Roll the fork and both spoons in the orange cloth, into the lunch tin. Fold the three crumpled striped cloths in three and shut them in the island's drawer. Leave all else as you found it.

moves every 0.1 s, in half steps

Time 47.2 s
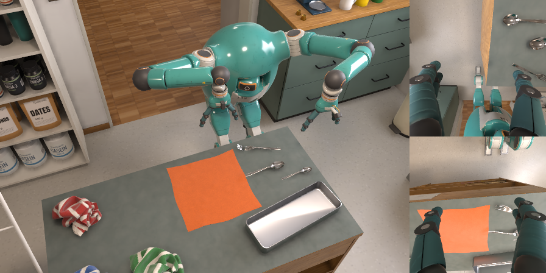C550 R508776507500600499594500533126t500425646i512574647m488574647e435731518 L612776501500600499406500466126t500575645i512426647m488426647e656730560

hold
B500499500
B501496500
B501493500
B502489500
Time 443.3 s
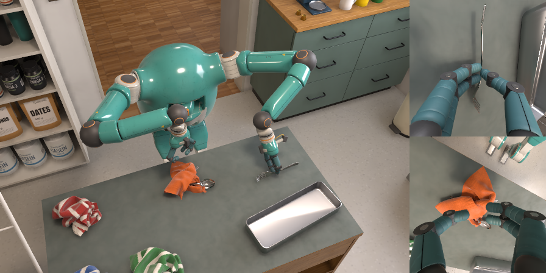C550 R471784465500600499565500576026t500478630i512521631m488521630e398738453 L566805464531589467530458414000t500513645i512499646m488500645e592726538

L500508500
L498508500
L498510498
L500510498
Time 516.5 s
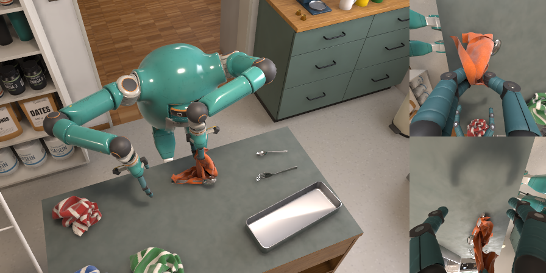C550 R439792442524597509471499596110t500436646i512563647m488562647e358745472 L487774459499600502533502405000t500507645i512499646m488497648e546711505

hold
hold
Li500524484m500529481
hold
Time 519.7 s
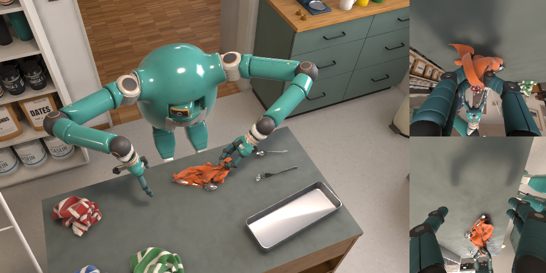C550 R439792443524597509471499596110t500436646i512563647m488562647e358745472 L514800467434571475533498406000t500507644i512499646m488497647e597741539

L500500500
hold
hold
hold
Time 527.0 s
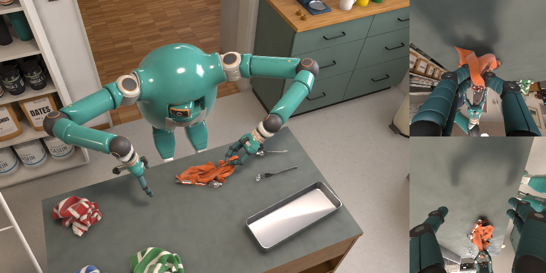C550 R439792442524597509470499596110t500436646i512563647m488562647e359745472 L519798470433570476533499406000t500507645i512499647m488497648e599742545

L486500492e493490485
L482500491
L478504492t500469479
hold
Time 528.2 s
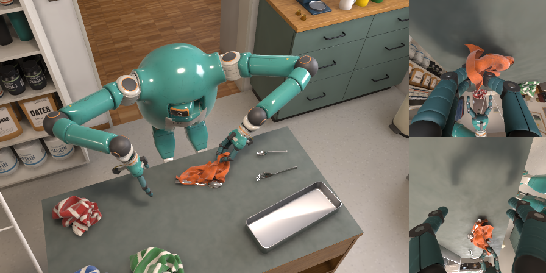C550 R439792443524597509471499596110t500436646i512563647m488562647e358746472 L510800475445578472534490406000t500507645i512500646m488497648e596735540

L469502539493498475500
L468502535493498475500
L467502531495498476500
L466502527495496476500
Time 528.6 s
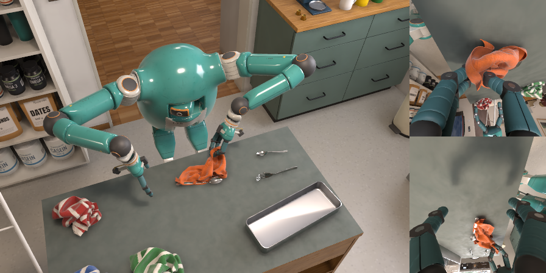C550 R439792443524597509471499596110t500436646i512563647m488562647e358746472 L503800482461586467533479408000t500507645i512500646m488497648e591728534

L466502523493496475500
L465502519493494473500i500524485e438462435
L462502515495492473500e419454428
L461502512495490473500e405454429
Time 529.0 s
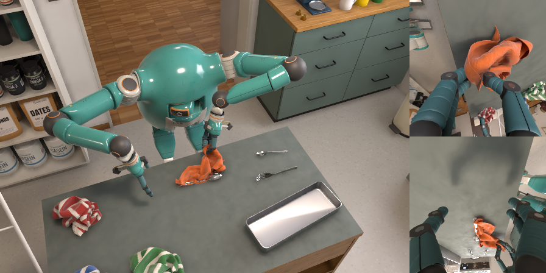C550 R439792443524597509471499596110t500436646i512563647m488562647e358745472 L494801486483590460532467411000t500507645i512500646m488497648e573718516

L459504510495490473500e393460431
L455504509493490473500e382466435
L450504506493490473500e373470443
L449504502495490473500e369476456
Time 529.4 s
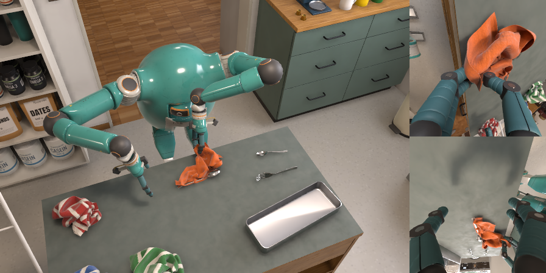C550 R439792443524597509471499596110t500436646i512563647m488562647e358745472 L486802487502590456531457415000t500507645i512500645m488497648e553713506

L447502498495492473500
L448502496493492475500
L469502498495494485500
L490502500
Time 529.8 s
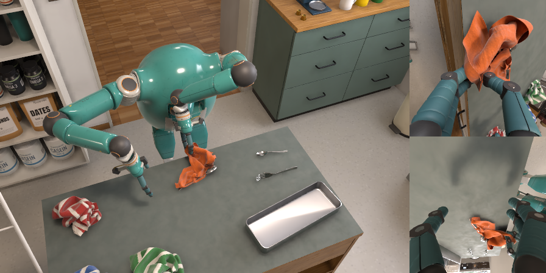C550 R438792443524597509471499596110t500436646i512563647m488562647e358745472 L477802486517587453529450418000t500507645i512500645m488497648e529711501

hold
hold
hold
hold
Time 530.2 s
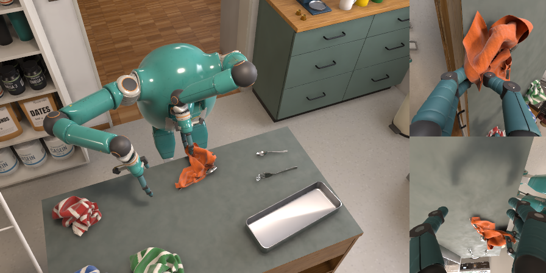C550 R439792443524597509471499596110t500436646i512563647m488562647e358745472 L477802486517587453529450418000t500507645i512500645m488497648e529711501

hold
hold
L498498502
L497498507
L498498509
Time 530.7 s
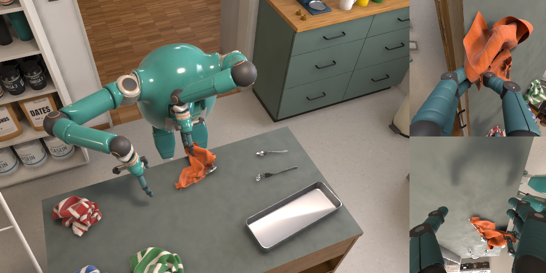C550 R439792443524597509471499596110t500436646i512563647m488562647e358745472 L477802487517587453529450418000t500507645i512500645m488497648e529711501

L497498507
L497498507
L497498507
hold
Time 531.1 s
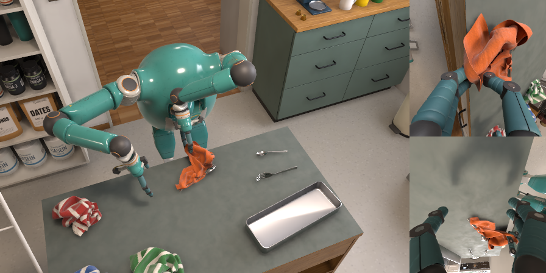C550 R439792443524597509471499596110t500436646i512563647m488562647e358745472 L477802488517587453529450418000t500507645i512500645m488497648e528710501

L499500504
hold
hold
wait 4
L499498504
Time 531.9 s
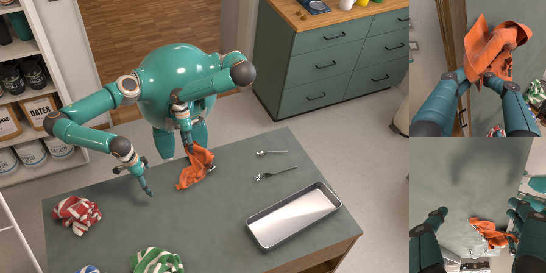C550 R439792443524597509471499596110t500436646i512563647m488562647e358745472 L477802488517587453529450418000t500507645i512501645m488497648e528710501

L497498507
L496498509
L496498509
L496498509
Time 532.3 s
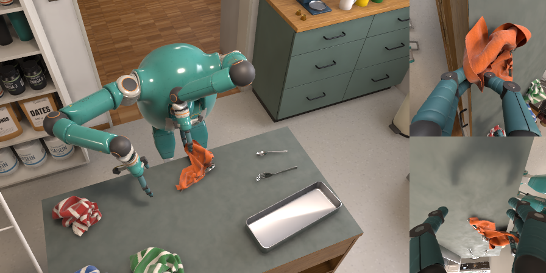C550 R439792442524597509471499596110t500436646i512563647m488562647e358745472 L476802489517587453529450418000t500507645i512500645m488497648e527710501

L496498509
L498498509
hold
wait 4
L497496507
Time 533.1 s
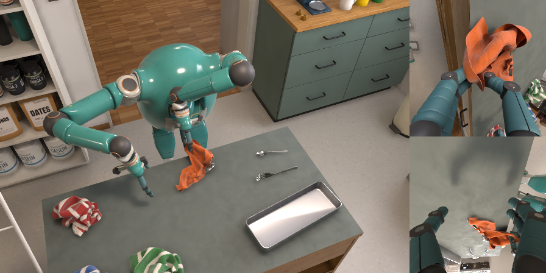C550 R439792442524597509471499596110t500436646i512563647m488562647e358745472 L476802490517586453529450418000t500507645i512500645m488497648e527710501

L496496509
L496496511
L494496513
L495496515
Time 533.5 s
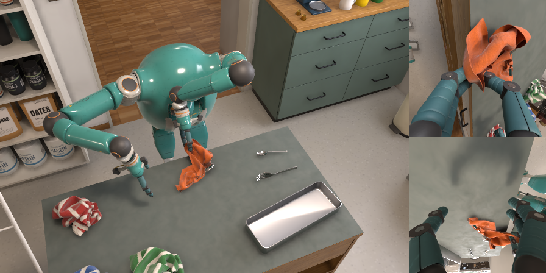C550 R439792442524597509471499596110t500436646i512563647m488562647e358745472 L476801490517586453529450419000t500507645i512500645m488497648e526710501

L495496515
L493496516
L493496516
hold
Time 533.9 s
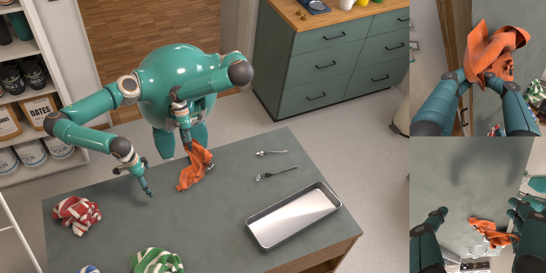C550 R439792442524597509471499596110t500436646i512563647m488562647e358745472 L476801491517586452529449419000t500507645i512501646m488498648e526710501

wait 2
L493496518
L494494520
L492494522
L490494522
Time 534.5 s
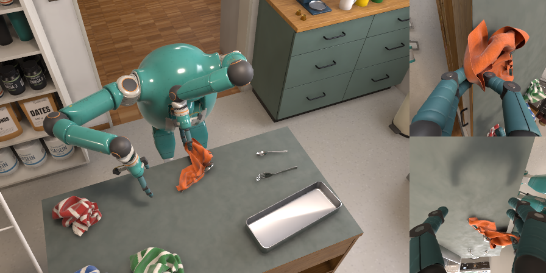C550 R439792442524597509471499596110t500436646i512563647m488562647e358745472 L476801491517586452529449419000t500507645i512501646m488498648e525710501

L490494524
L490494524
L490494524
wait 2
L490494524
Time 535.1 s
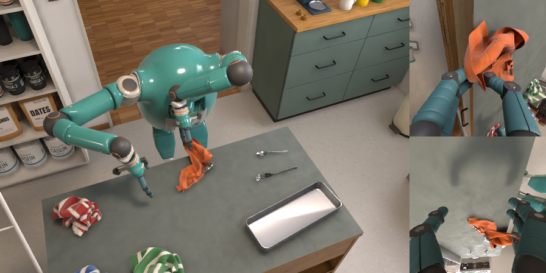C550 R439792442524597509471499596110t500436646i512563647m488562647e358745472 L476801492518586452529449419000t500508645i512501646m488498648e525710501

L489492527e489488508
L489492529
L488492531
L488492531
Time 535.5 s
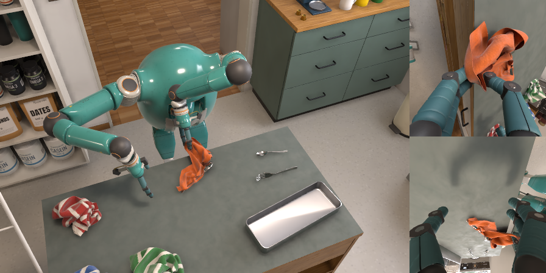C550 R439792442524597509471499596110t500436646i512563647m488562647e358745472 L476801492518586452529449419000t500508645i512502646m488499648e524709502

L488492533e494498501
L486490535e495506497
Le496502499
Lt500467478
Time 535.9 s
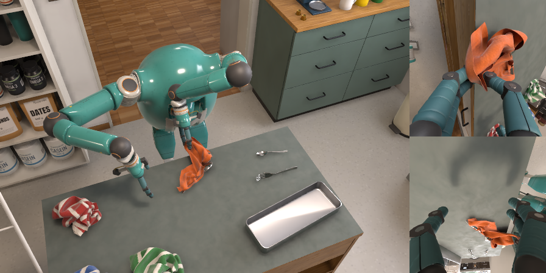C550 R439792442524597509471499596110t500436646i512563647m488562647e358745472 L475801493518586452530449419000t500509645i512502646m488499648e524710501

hold
hold
L492494522
L496494511
L497494505
